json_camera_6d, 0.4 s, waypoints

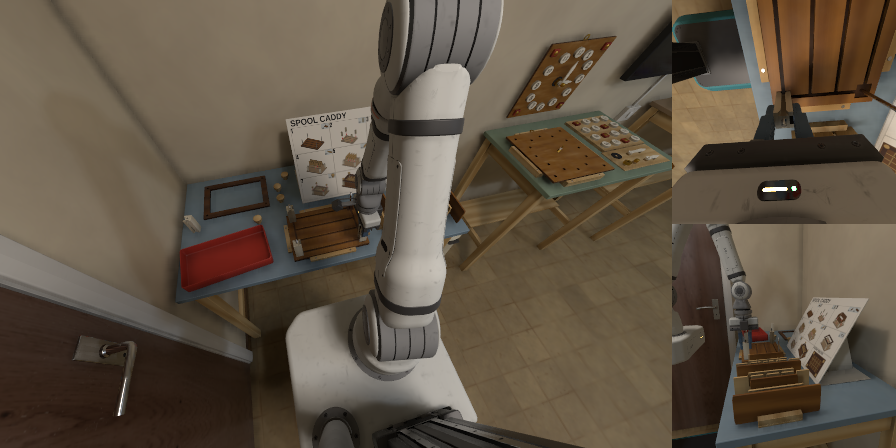R 89 17 794, 1 56 83, -26 -80 54, 24. Base. Camera 738, 0 -56 -83
{"arm": {"position": [0.089, 0.017, 0.794], "rotation": [-0.966, 0.218, -0.139, -0.258, -0.798, 0.545], "gripper": 0.024}, "base": [0.000, 0.000, 0.000]}

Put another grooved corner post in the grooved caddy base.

{"arm": {"position": [0.089, 0.021, 0.799], "rotation": [-0.967, 0.216, -0.138, -0.256, -0.799, 0.544], "gripper": 0.000}, "base": [0.000, 0.000, 0.000]}
